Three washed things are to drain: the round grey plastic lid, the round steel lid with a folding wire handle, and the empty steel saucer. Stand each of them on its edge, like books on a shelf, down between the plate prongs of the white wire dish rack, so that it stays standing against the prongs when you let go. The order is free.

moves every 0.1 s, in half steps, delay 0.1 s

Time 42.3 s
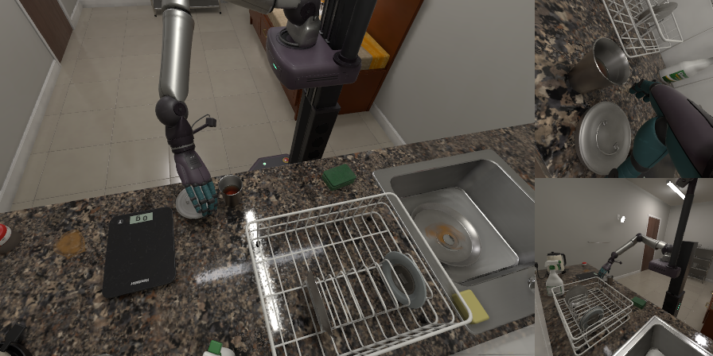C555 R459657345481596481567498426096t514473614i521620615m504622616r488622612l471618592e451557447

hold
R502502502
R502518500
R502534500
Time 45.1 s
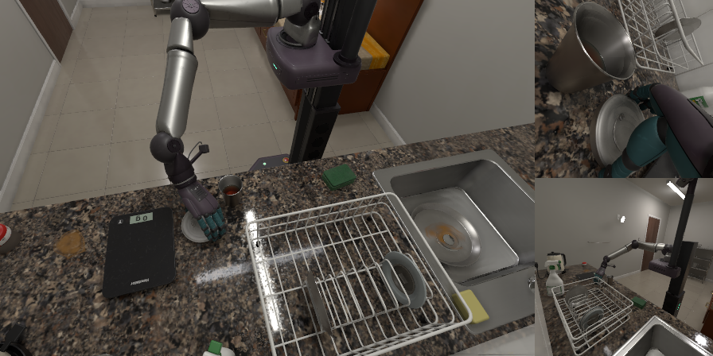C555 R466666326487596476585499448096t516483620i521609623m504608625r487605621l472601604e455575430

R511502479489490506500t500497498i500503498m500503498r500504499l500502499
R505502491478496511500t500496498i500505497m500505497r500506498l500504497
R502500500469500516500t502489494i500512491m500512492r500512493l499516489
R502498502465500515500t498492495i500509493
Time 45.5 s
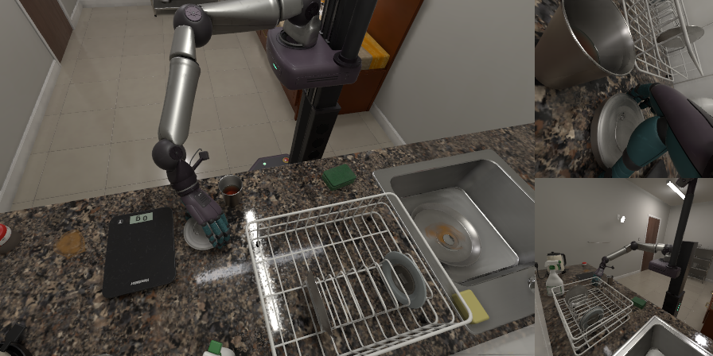C555 R468666322485593468588498453096t516478618i521613620m504612622r487610620l473603603e457579427

R502498502465500517500t496497497i500505496r500510494
R500500502467500515500t498501500
R500498500467500515500l500503497
R502500502469500516500
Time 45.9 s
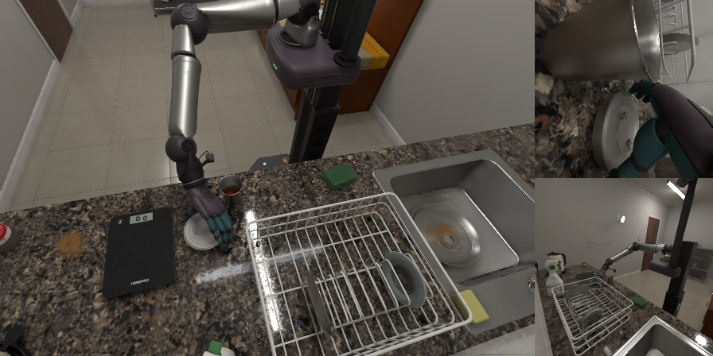C555 R468666321476583449588497453096t514473614i521620615m504621616r487621613l472615594e453582436

R502498502478500511500
hold
hold
hold
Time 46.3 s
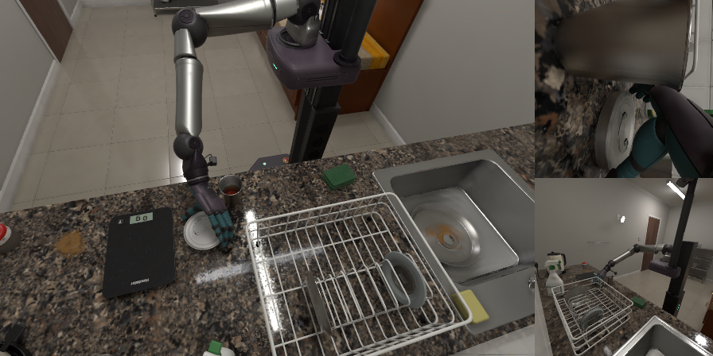C555 R467666321471574440589497454096t515473614i521620615m504621616r487621613l472616594e451587442

R499502504
R499506504t500501500r500498501l499500500
R499506504t500506502i500498501m500499500
Rt500502501i500498502m500498502
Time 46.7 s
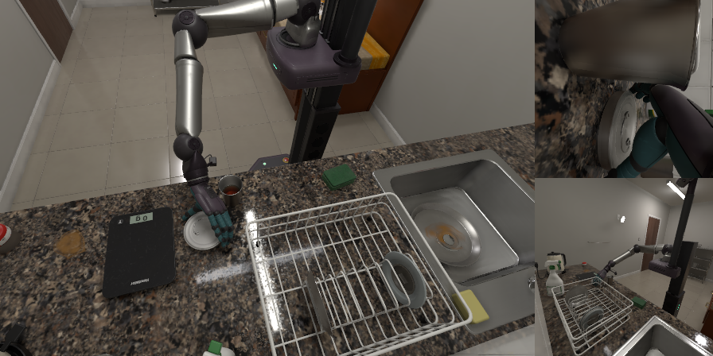C555 R467667321471575440589497454096t515474615i521620615m504621616r487621613l472615594e451588442

Rt500506503i500497502m500498501
Rt500499501i500497503m500497503r500495503l500495504
Rt500510506i500488507m500488507r500488508l500489508
Ri500488507m500489507r500488507l500489508
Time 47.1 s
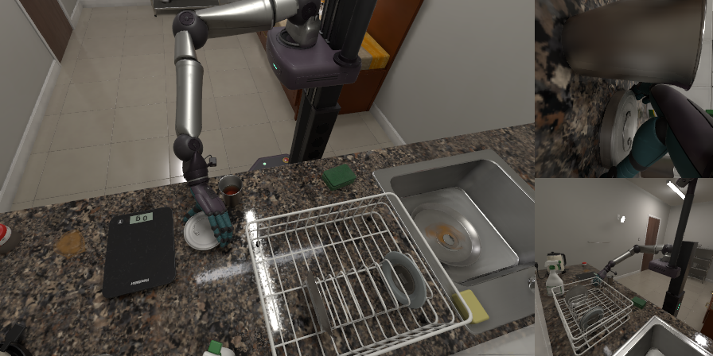C555 R467667321471575440589497454096t515477617i521617618m504618618r487617615l472611598e451589442

Rt501504503i500489506m500488506r500488504
Rt502501500i500495502m500502499r500497501l501500500
Rt503505501i500494502l500502499
Rt502509503i500496501m500504498
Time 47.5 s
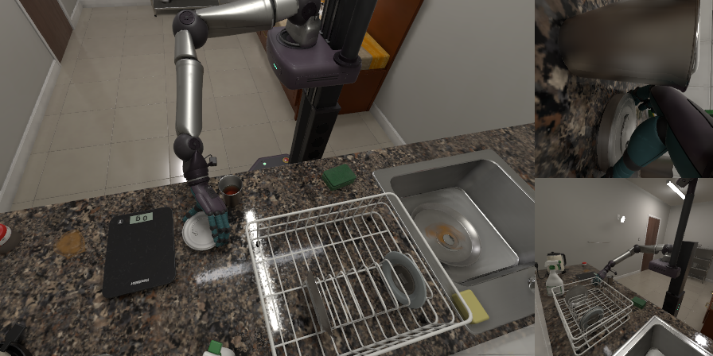C555 R467666321471575440589497454096t514477618i521613621m504609624r487606621l472603603e451588442

Rt501507502
Rt500507502i501495502m500499500
Rt500507502i501493502
hold
Rt499508503i501492503m500499500
Rt499509503i501491503
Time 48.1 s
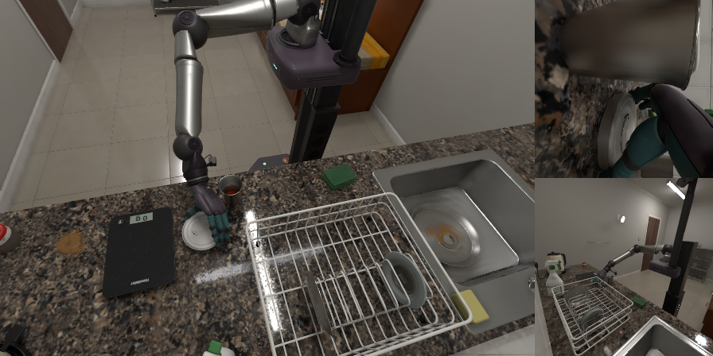C555 R467667321472575440589497454096t515481619i520613621m504611622r487607621l472604602e451588442

Rt500510503m500498500
Rt501511503i501490503
hold
Rt501512503i501489503m500499500
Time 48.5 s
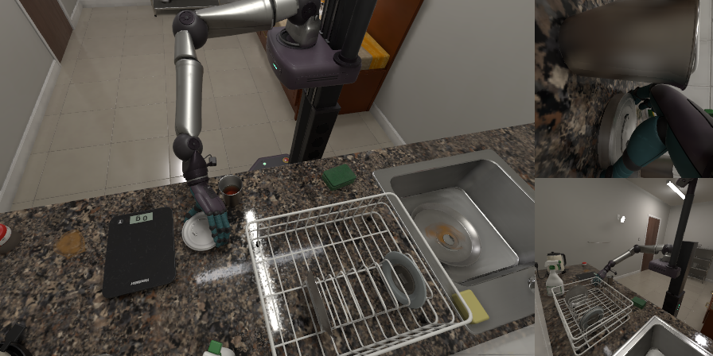C555 R467666321472575440589496454096t514482620i520614621m504609622r487607621l472604602e451588442

Ri501488504
Rt501513503i501487504m500498500
Rt500514503i501486504
R502502502
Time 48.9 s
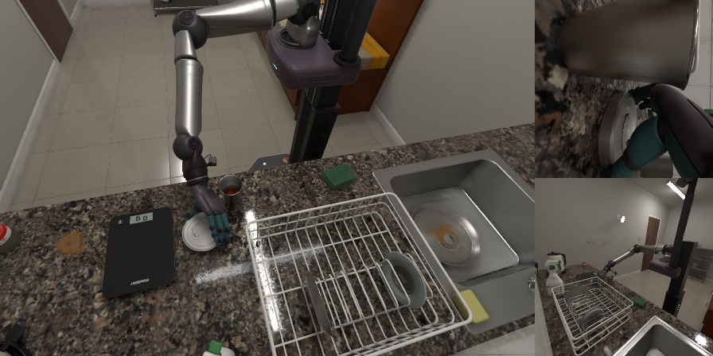C555 R467666321471575440589497454096t514483620i521615620m504609622r487607621l472604602e451588442

R500498502500500500500t500514503i500484504m500496501
R500490502500500498500t502512503m500493502
R497482504503502494500
R495474503503502492500
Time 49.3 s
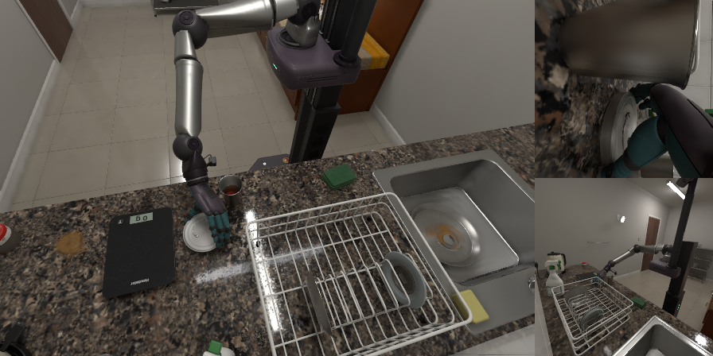C555 R467666321472575440589496454096t514486621i522610621m504611622r487607621l472604602e451588442

R497464504503502490500
R497454504506504487500t498513502i499489504
R502438500509506483500
R510422498510506477500
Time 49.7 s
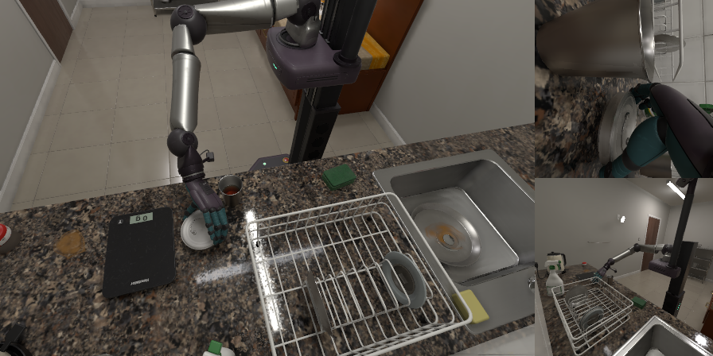C555 R466661321475578442588492452096t515486622i522611621m504610622r487607621l472604602e450584442

R526404492512508472500t498510501i500486504m500492501
R540394488513510466500
R558392480513510466500
R568398478513510466500
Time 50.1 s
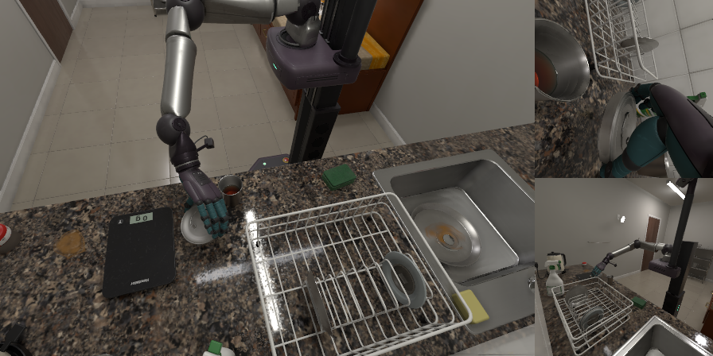C555 R470646320486585450583482447096t515487622i522611621m504611622r487607621l472604602e450573441

R581406474513510466500
R589416473513510466500
R597428472513510468500
R601436471515508468500
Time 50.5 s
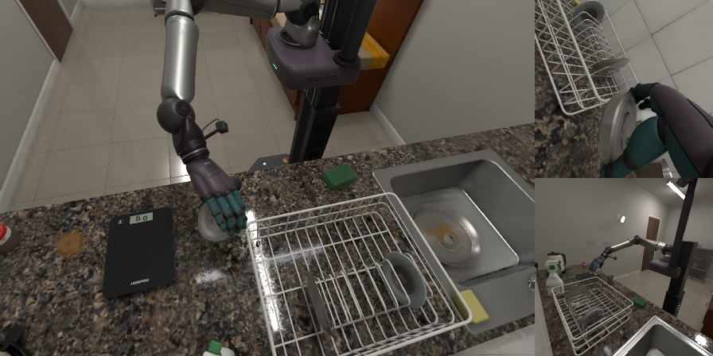C555 R484629315503590458574470440096t515487621i522610621m504610622r487607621l472604602e454562436

R607446472515508468500t497509502m500491502
R612456470515508468500
R614466471517508468500
R616474469519508466500
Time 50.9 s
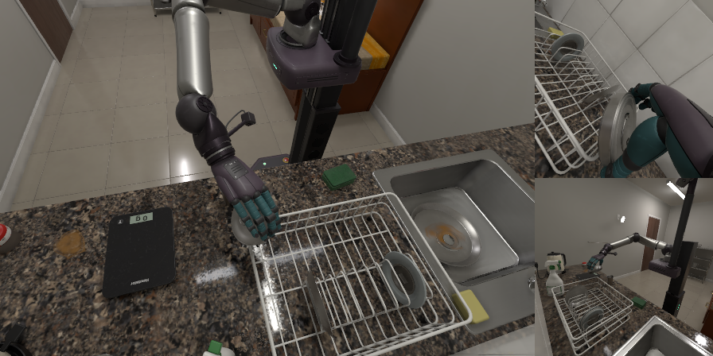C555 R504619310519592466563462433096t514485621i522609621m504609622r487607621l472604602e460556428

R618482467519508466500t500511502i499490503m500493501
R618490467519506466500
R618500467519506466500
R617506465519506465500
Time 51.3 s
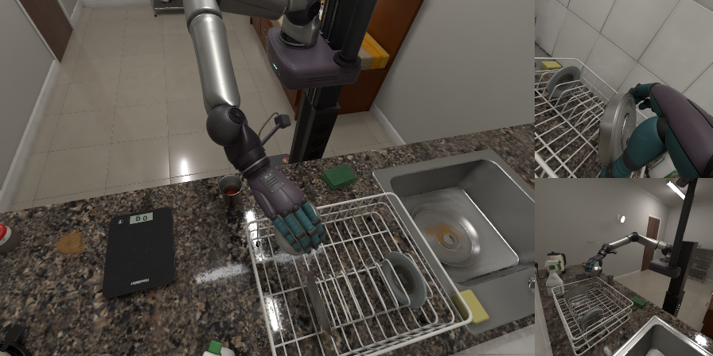C555 R525616304537590476552459425096t514486621i522610621m504610623r487607621l472604602e467556417

R615514461519506465500
R613518458519506465500
R610526456518506464500
R608530454518506462500
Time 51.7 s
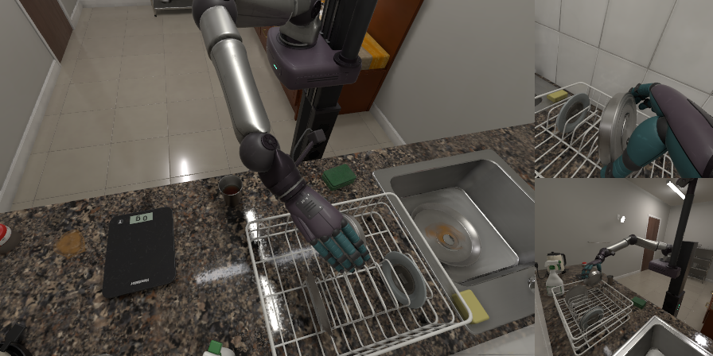C555 R547617297555582486540459418096t514486621i522610621m504610622r487607621l472604602e477563406

R600536450516506462500
R593536449515506466500t499509502i499488504m501491502
R576534455512506472500
R556526464510504477500
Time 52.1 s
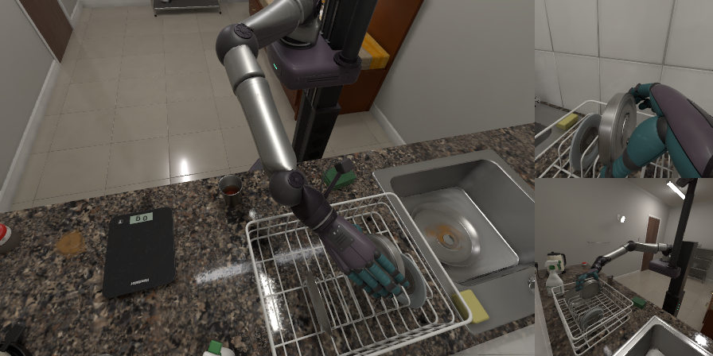C555 R566623288572568492528460412096t514486621i522610621m504610622r487607621l472604602e490577395

R531516480504504486500
R513506494501502494500
hold
hold
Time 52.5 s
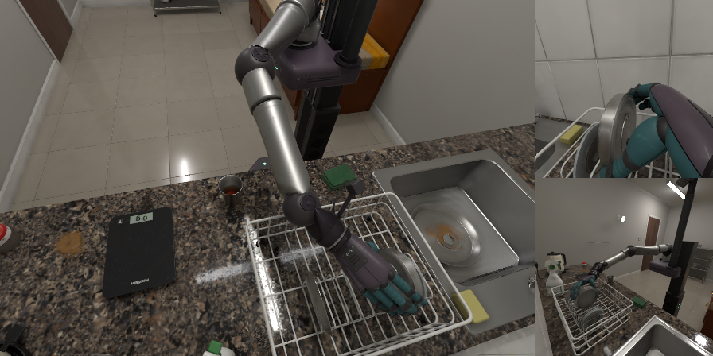C555 R573627283579561493522462410096t514485621i522609622m504609623r487607621l472604602e498585391

hold
R502500502498500500500t500510501i498489503
R500502502
R500506502496502499500
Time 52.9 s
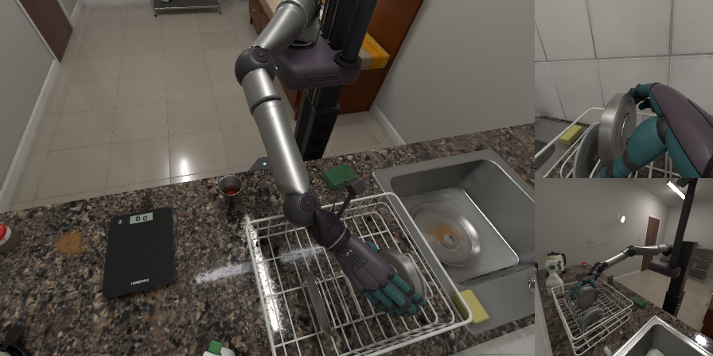C555 R573627283579561493522461410096t514486621i521610622m504609623r487607621l472604602e498585391

R498506502
R497508504
R499510504498500500500
R501512504
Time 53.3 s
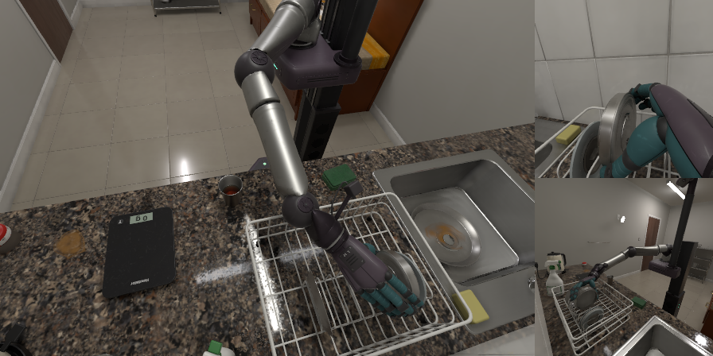C555 R573629282579560491521460411096t515486621i521610621m504610623r487607621l472604602e498587392

R504512503
R504510503
R503510505t498508502i499488504m500491502
R503512505
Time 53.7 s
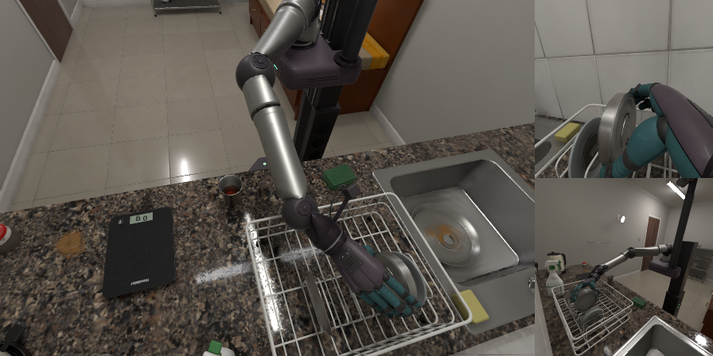C555 R573631282579560491521459411096t515486621i521610621m504609623r487607621l472604602e499589392

R503512505
R504512503i500490503m501493501
R503510505
R501510504
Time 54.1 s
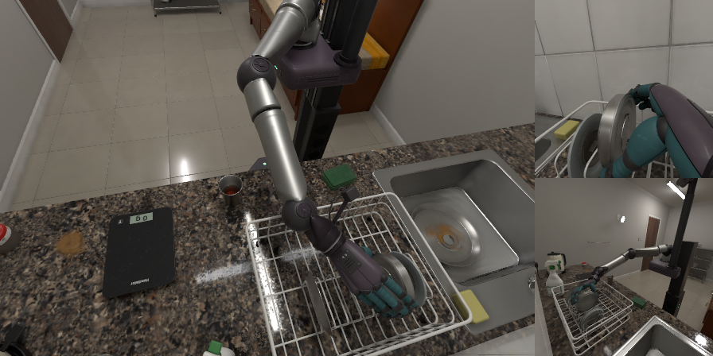C555 R573634282579560491521459411096t514484621i521609622m504609624r487607621l472604602e499591392

R501510504
R502512502
R502512502
R502512502
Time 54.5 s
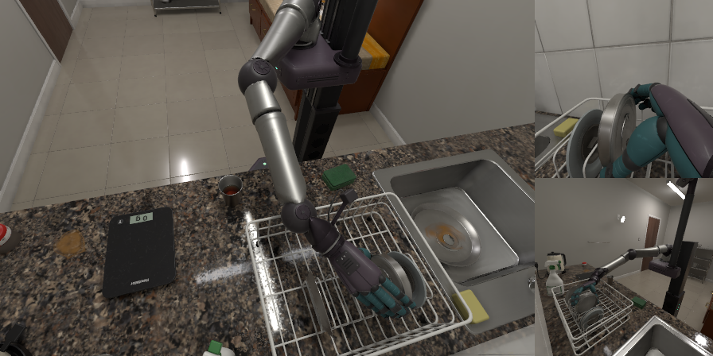C555 R573636282579560491521459411096t514485621i522609622m504609623r487607621l472604602e500592392

R501510504
R501510504
R501510504
R501512504
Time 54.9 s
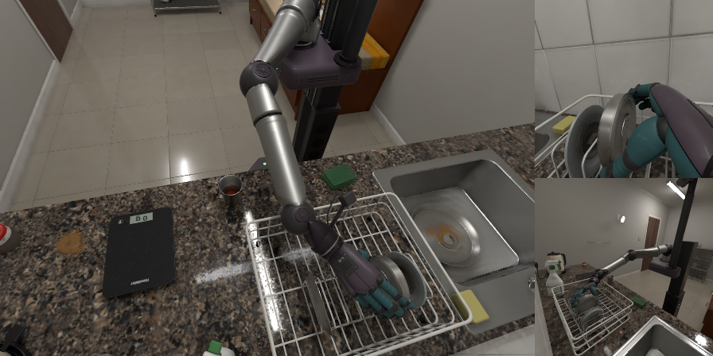C555 R573638282579560491521459411096t514485621i522609622m504609623r487607621l472604602e501594392

R501514504
R503514505
R503514505
R505514505
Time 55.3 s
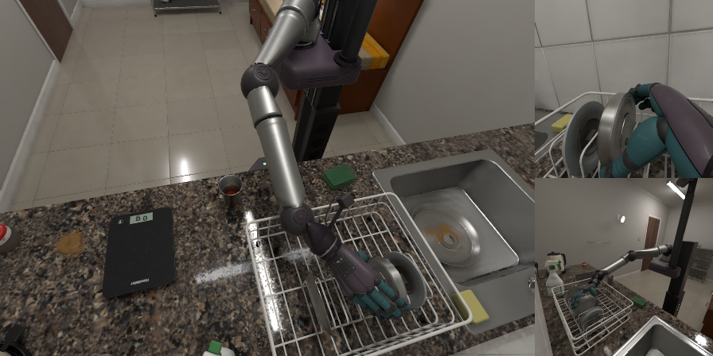C555 R573640282579560491520459411096t515485621i522610622m504609623r487607621l472604602e502595392

R505516505
R505514505
R505514505
R505514505
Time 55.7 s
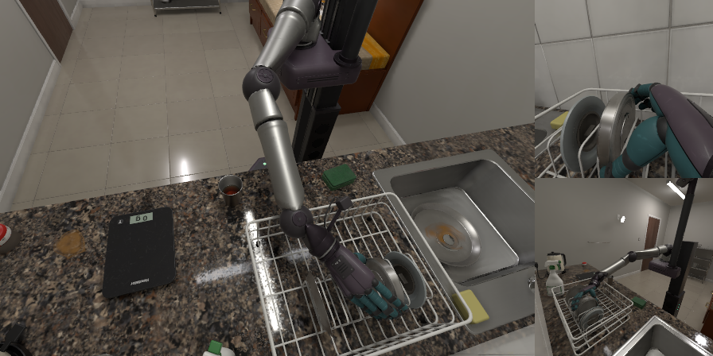C555 R573643282580560491520459411096t515486621i522610621m504609623r487607621l472604602e503597392

R505514505
R503510505
hold
Rm500491501l500498501
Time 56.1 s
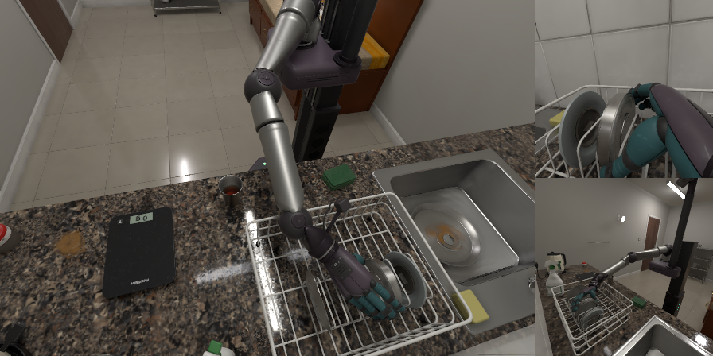C555 R573645282579560490520459411096t515486621i521610622m504609623r487607621l472605602e504599392

hold
hold
R501498504500500500500l499499501
hold
hold
Rl498497502
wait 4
Rt497506501i500492502m500494501l499498501
Rt500502501i500498501m500498501l500499500
Rt500499499i500502499m500501499r500501500l500502499
